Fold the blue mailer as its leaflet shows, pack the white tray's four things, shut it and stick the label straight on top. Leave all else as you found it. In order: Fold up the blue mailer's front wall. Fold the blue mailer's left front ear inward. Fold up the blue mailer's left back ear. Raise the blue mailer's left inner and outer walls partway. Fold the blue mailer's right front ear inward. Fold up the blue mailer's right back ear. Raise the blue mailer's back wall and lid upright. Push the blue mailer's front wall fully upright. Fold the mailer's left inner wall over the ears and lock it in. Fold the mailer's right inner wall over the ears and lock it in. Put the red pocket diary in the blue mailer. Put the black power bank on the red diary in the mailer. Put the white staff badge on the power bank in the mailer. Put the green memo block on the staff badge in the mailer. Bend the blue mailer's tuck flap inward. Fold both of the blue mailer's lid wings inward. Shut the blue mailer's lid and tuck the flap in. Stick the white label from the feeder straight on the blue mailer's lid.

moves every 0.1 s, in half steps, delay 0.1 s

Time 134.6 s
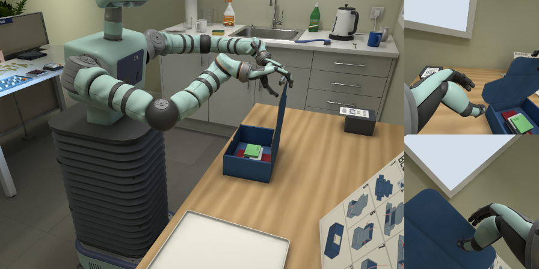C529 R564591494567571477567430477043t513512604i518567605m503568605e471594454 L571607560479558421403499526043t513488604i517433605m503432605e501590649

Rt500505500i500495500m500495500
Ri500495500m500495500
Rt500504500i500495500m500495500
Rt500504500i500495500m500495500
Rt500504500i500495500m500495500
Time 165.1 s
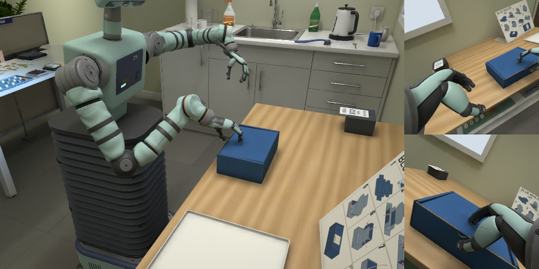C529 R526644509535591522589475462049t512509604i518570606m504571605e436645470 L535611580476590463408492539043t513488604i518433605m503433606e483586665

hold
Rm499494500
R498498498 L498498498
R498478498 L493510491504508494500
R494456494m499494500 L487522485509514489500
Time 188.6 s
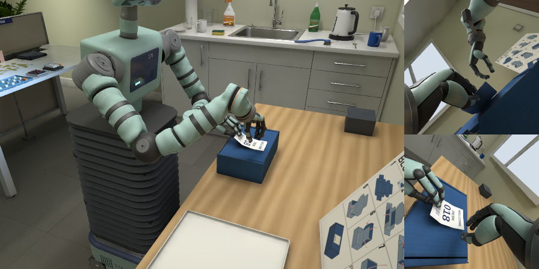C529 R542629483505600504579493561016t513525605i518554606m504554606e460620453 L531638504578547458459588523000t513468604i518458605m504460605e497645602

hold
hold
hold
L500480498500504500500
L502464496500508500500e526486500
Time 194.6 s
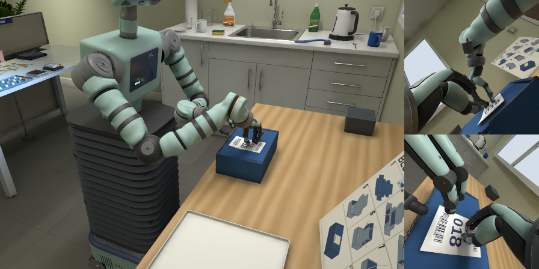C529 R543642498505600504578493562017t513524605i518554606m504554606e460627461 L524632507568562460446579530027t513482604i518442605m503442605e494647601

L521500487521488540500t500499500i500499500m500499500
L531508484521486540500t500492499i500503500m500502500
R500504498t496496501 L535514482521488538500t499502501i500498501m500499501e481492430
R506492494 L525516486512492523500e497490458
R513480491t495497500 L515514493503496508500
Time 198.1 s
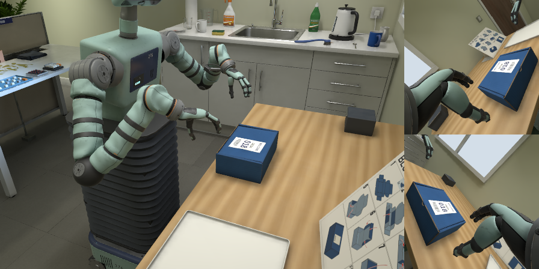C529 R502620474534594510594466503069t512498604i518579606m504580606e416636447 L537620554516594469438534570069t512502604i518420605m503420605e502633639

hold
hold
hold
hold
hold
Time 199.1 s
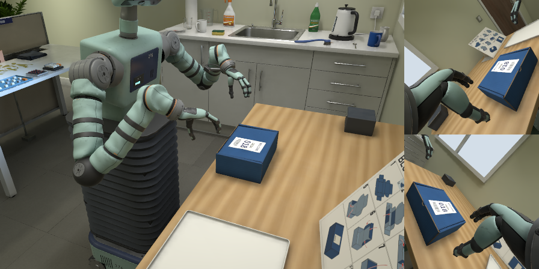C529 R502620474534594510594466503069t512498604i518579606m504580606e416636447 L537620554516594469438534570069t512502604i518420605m503420605e502633639

hold
hold
hold
hold
hold
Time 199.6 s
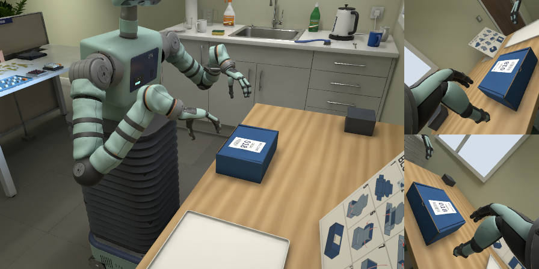C529 R502620474534594510594466503069t512498604i518579606m504580606e416636447 L537620554516594469438534570069t512502604i518420605m503420605e502633639

done
